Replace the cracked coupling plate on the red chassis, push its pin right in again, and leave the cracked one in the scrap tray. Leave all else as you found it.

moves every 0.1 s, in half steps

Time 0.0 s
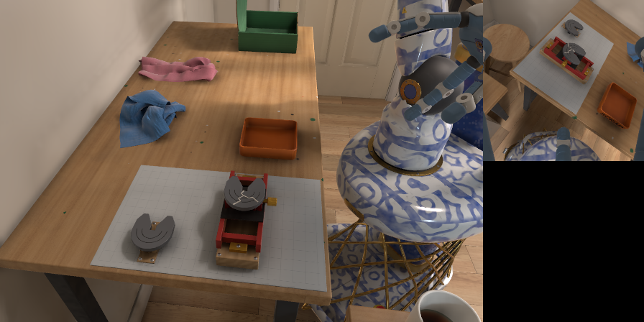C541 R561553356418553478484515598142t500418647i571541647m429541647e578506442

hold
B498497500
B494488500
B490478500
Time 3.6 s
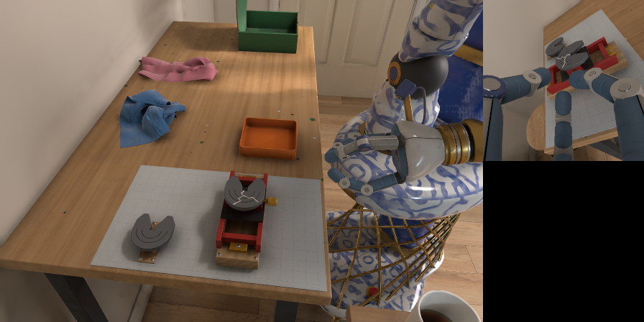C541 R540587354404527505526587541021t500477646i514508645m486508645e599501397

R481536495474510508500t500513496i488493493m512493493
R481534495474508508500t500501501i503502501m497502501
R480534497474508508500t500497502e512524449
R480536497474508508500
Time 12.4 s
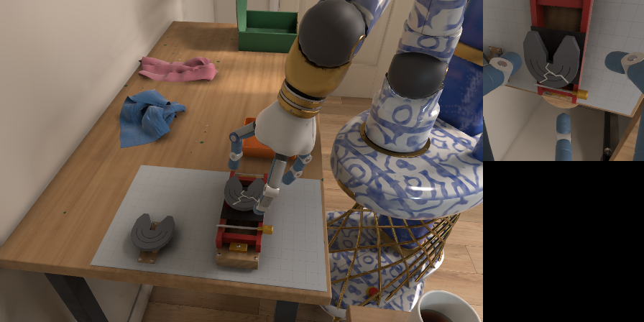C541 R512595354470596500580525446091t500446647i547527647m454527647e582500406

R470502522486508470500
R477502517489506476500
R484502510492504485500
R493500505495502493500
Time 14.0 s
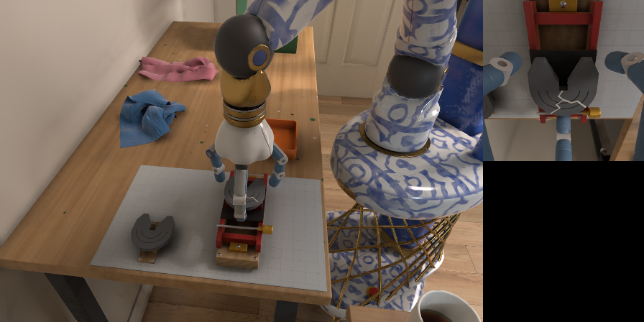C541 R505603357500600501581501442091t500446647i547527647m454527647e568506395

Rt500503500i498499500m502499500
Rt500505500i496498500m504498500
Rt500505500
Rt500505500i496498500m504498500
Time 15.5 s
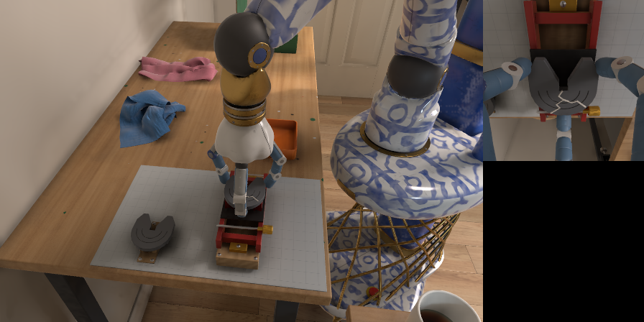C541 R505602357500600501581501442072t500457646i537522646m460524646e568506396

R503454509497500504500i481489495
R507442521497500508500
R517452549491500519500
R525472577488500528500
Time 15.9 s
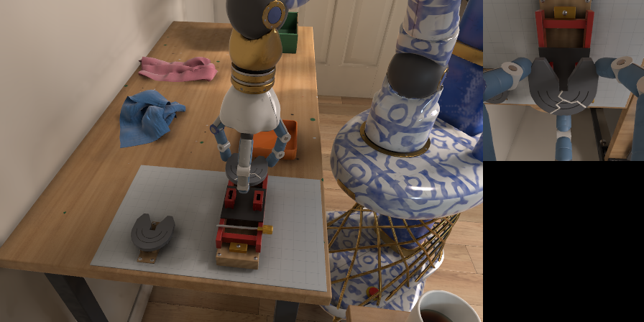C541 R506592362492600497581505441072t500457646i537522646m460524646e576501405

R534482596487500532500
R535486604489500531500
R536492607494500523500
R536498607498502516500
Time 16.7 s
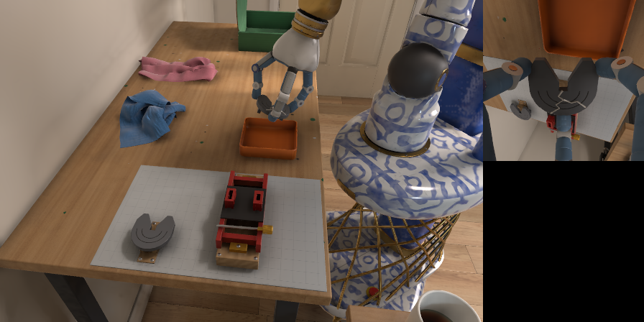C541 R519590404467594491577522441072t500457646i537522646m460524646e610501442

R522512578514502490500
R516510557512502490500i482488495m519486496
R508504529
hold
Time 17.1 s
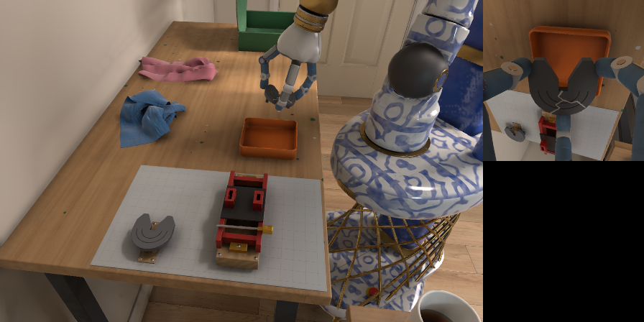C541 R524593420472596499578522441072t500457646i537521646m459523646e613502444

hold
hold
R494510497501500492500
R489524494502500484500
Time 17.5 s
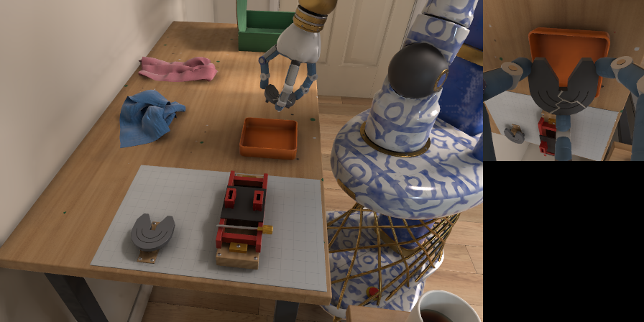C541 R524594420475597499578520441072t500457646i537521646m459523646e611501443

R481536491501500478500
R479544489500500474500
R477554488500500472500
R481558491502500476500
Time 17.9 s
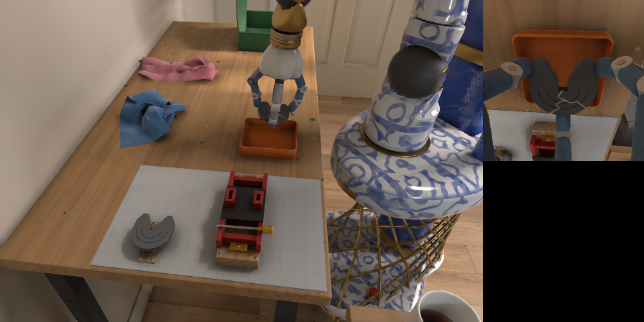C541 R520604418494600500581505442072t500457646i537521646m459523646e591497428

R489554494502502486500
R496548499
R500534502
R500520500t500512498i486491497m515490497
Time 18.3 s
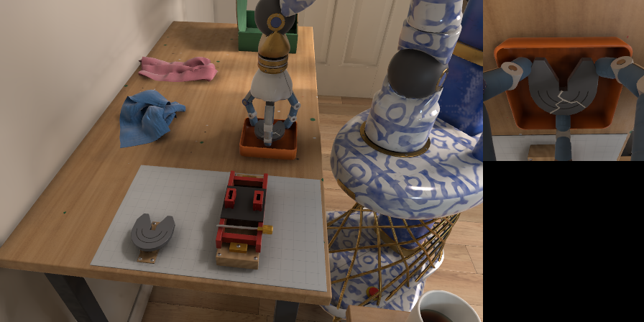C541 R519614417501600501581500441072t500457646i537521646m459523646e580498417

R500508498t500504499i495497499m505497499
R502502500t500499500i501500500m499500500
Rt500499500i501501500m499501500
Rt500499500i502501500m499501500
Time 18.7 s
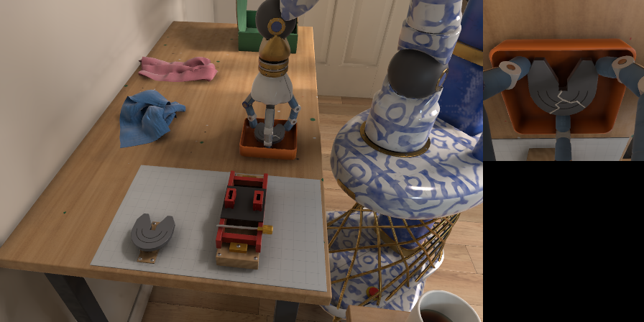C541 R519616417500600501581500441077t500455646i539523646m457524646e579499416

Rt500498500i502501500m498501500
Rt500497500i503502500m497501500
hold
Rt500497500i503501500m500501500
Ri502501500m502500500
Rt500499500
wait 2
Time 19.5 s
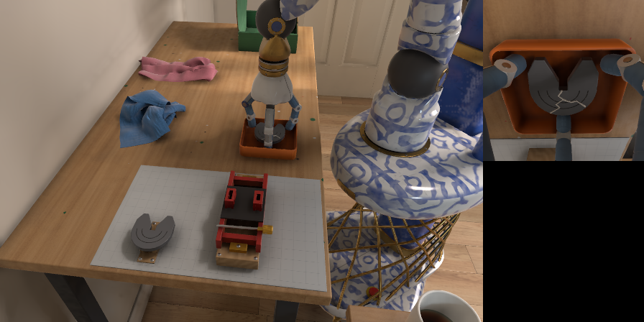C541 R519616417500600501581500441083t500451646i542525646m457525646e579499416

R498476498498498500500
R497454495498498502500t500497500i503501500m498501500
R490444484497500510500t500495500i504502500m496502500
R479444468495502519500t500496500
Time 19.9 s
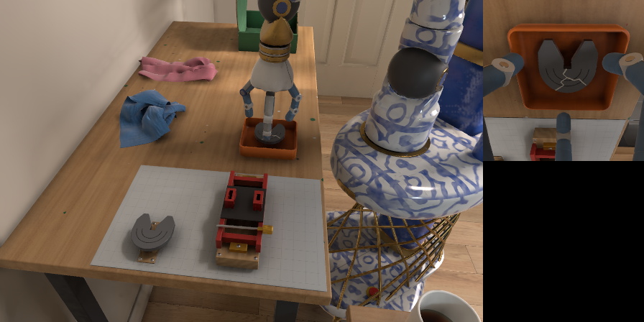C541 R517606414495600499581504441089t500447646i545526646m455526647e585497422

R470452457492502527500m498501500
R463462448489500533500
R457466439489500533500
R452468432489500533500
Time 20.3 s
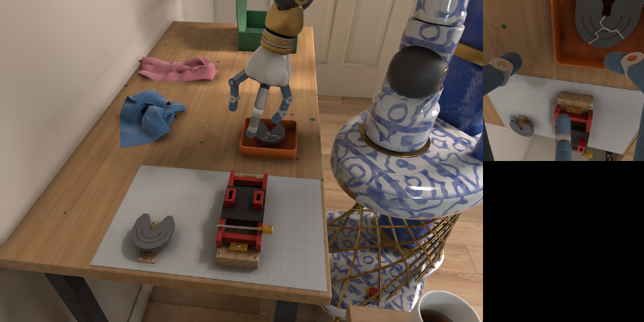C541 R508597402472596492578518440091t500446646i546526646m454527647e593497429

R447472425487500530500
R443476423488500524500
R440484418489502519500
R438490416490500513500
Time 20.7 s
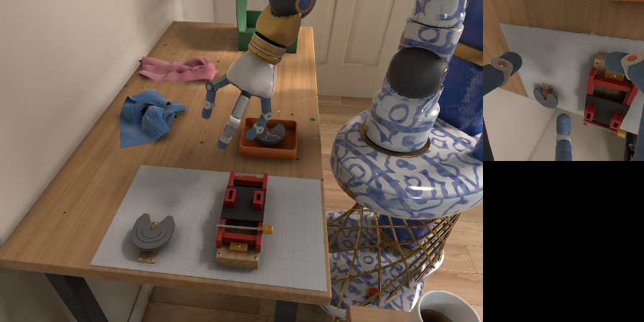C541 R495592384457589484574525438091t500446646i546526646m454527647e589497423

R436498417491500505500
R436504417492500499500
R436514415497498493500
R437522420500498488500
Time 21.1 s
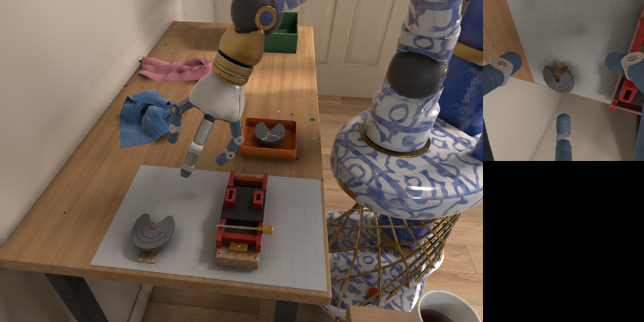C541 R482594366460590481575521438091t500446646i546526646m454527647e577500407

R437532420505500481500e421550407
R441540424508500475500e413566406
R448546429510500471500
R456546445512500472500
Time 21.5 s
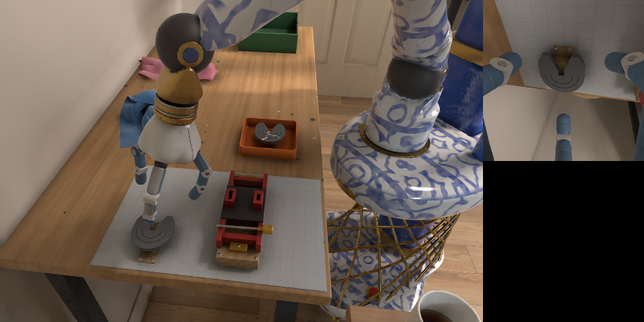C541 R470603350478597489578510438091t500446646i546526646m454527647e558514388

R468538459512500477500
R480526475506500485500
R490512488501500492500
hold
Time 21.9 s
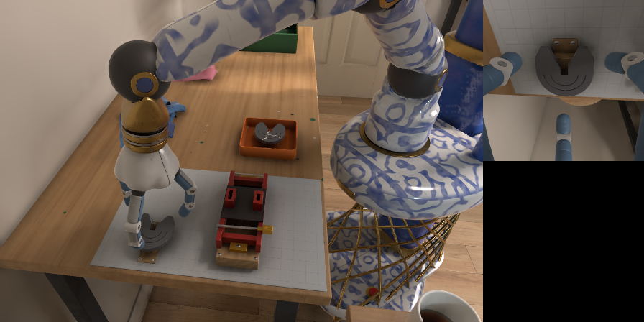C541 R467608346489599493579505439091t500446646i546526646m454527647e547526380

hold
hold
hold
R498502500505498497500
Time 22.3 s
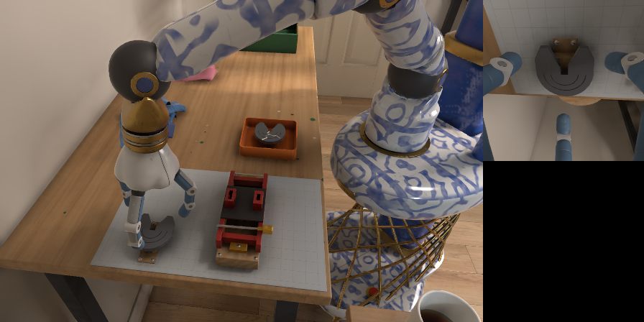C541 R467608346489599493579505439091t500446646i546526646m454527647e547526381

R496508497507496491500
R494516497508496485500
R496522497510496485500
R498528498508498489500
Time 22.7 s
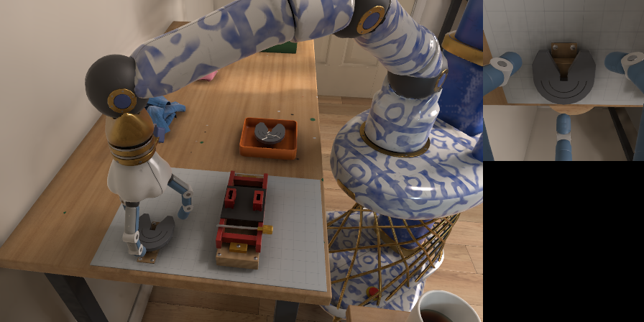C541 R466612345498600500581502441091t500446646i546526646m454527647e541533378

R498530500503498494500
R498518500
R500506500500500500500
hold
Rt500503500i497499500m502498500
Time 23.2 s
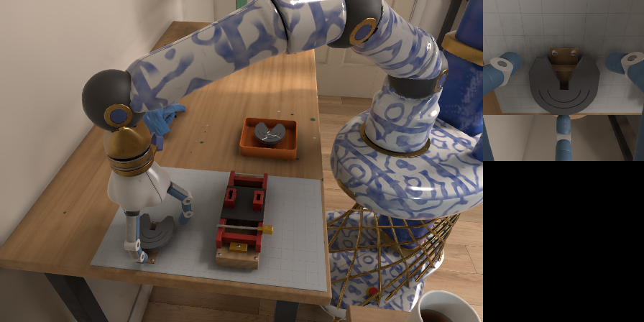C541 R466615345500600501581501442091t500446646i546526646m454527647e539537377

Rt500505500i495498500m504497500
Rt500505500i495497500m504497500
Rt500505500i496497500m505498500
Rt500505500i496497500m505498500
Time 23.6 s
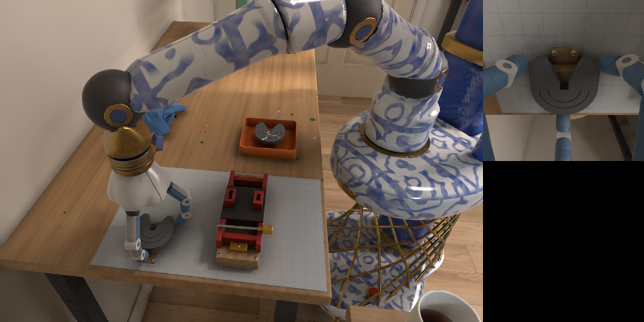C541 R466615345500600501581501442081t500452646i541524646m458524647e539537377

Rt500505500i496497500m505498500
Rt500505500i496498500m504497500
Rt500500501i499500500m501500500
Rt500506499i492496499m508495499
Rt500512498i484491497m516491497
R502496500t500517496i478488494m522488494
R502482500
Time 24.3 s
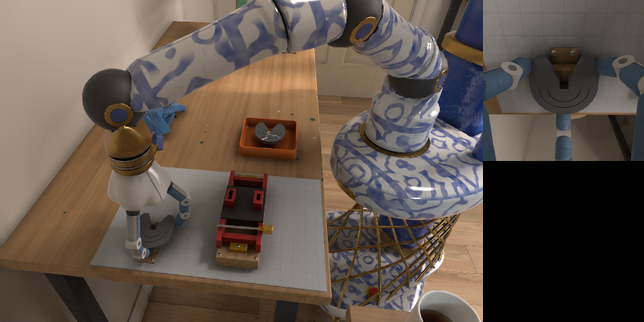C541 R466614345500600501581501442072t500457646i539522646m461522646e539537377

R502464500
R512448504495500507500
R523438508490500515500
R538436514484500524500
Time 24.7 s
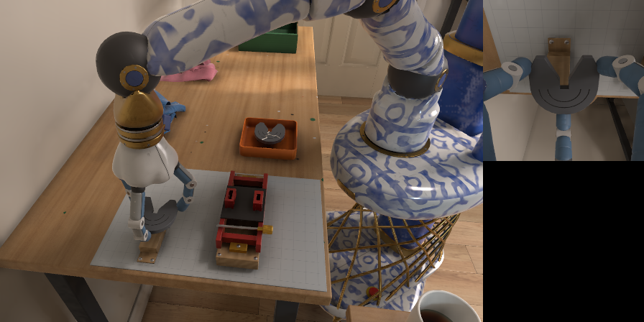C541 R469603346492600495581504442072t500457646i539522646m461522646e545528380

R546446517482500528500
R552452518481500530500
R554454518481500530500
R563458522485500522500
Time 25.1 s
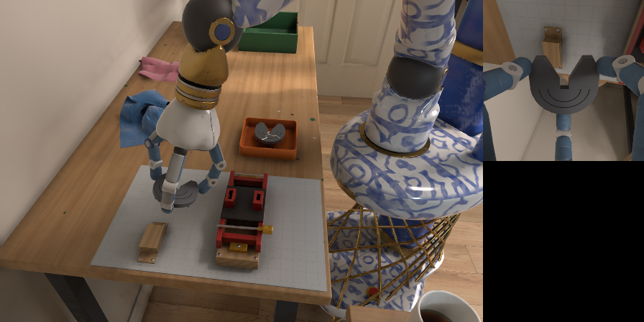C541 R480593349470594481579513441072t500457646i539522646m461522646e565508393

R571464523490500513500
R570480521503500494500
R562496518515500478500e520494503
R551508514521500471500e499506480
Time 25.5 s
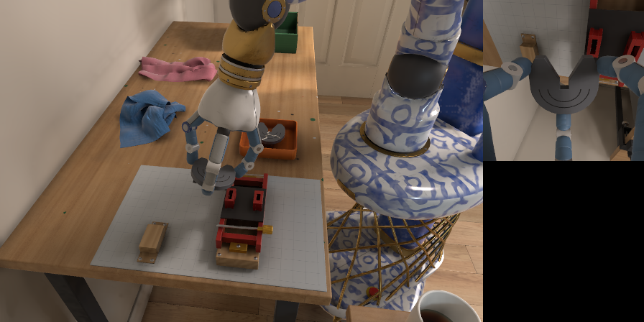C541 R493589353473595483580512441072t500457646i539522646m461522646e576502402

R547510511521500467500
R543512513521500467500
R539518512521500471500
R527530508515500480500
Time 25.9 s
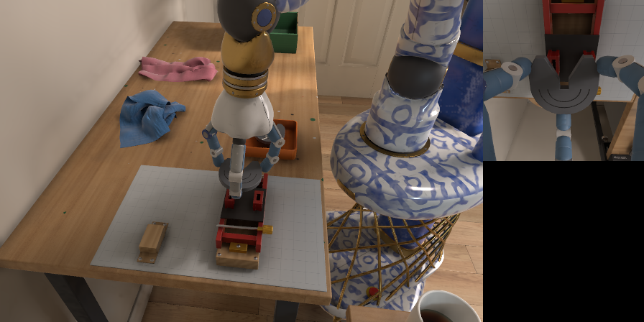C541 R504593357496600499581502442072t500457646i539522646m461522646e574504397

R512538504508500489500
R504528501503500494500
R502510500
hold
hold
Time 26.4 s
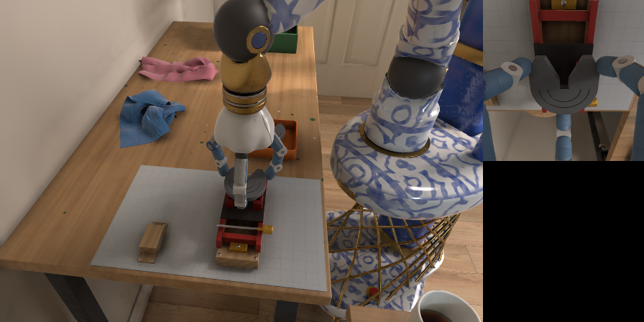C541 R505598357500600501581501442072t500457646i539522646m461522646e571506394

R496504499500502500500
R496508499500504500500
R496508499
R500506500
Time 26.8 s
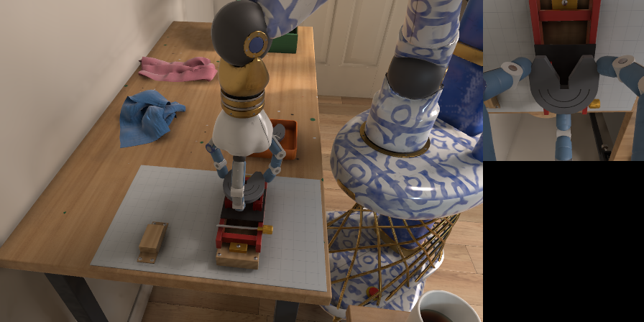C541 R504599357500600501580501441072t500457646i539522646m461522646e571506393

hold
R502500498
R504500499
hold
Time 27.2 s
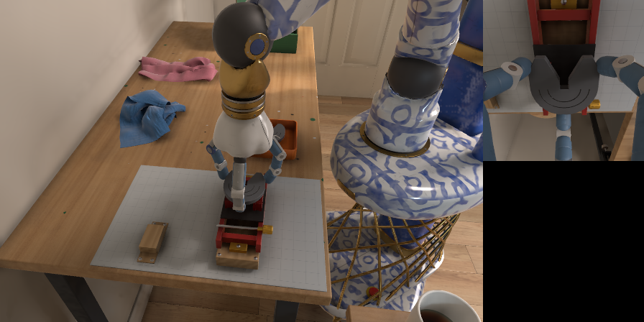C541 R505600357500600501580501441072t500457646i539522646m461522646e571506393

R502502500
R502500500
R502500500
R498500500
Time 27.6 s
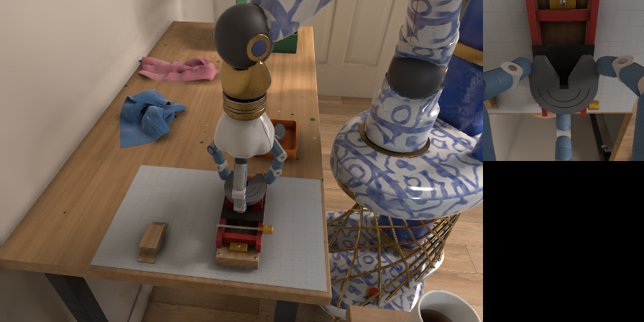C541 R505600357500600501580501441072t500457646i538522646m461522646e571506393

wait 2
Rm521490495
R500500500
hold
R500504500
R500506502
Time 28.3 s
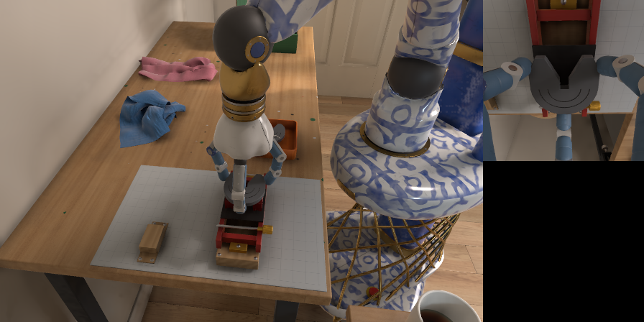C541 R505601357500600501580501441072t500457646i539522646m462523646e571506392

R500508502
R500510500
R500508500
R500506500t500511498i484492497m516492497
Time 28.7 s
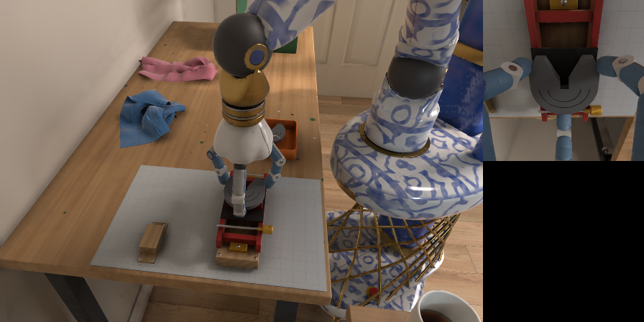C541 R505603357500600501580501441072t500457646i539522646m462523646e570507392

Rt500504499i494497499m505497499
Rt500499500i501500500m499500500
Rt500499500i501501500m499501500
Rt500498500i501501500m499501500
Rt500498500i501501500m498501500
Rt500495500i504502500m496502500
Ri503502500
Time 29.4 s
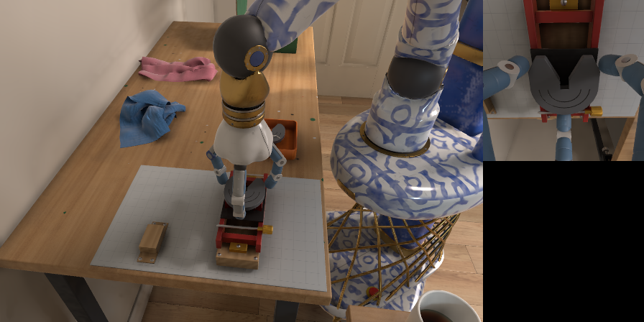C541 R505603357500600501580501441078t500454646i541523646m459524646e570507392

Rm498501500
hold
hold
hold
R500476500
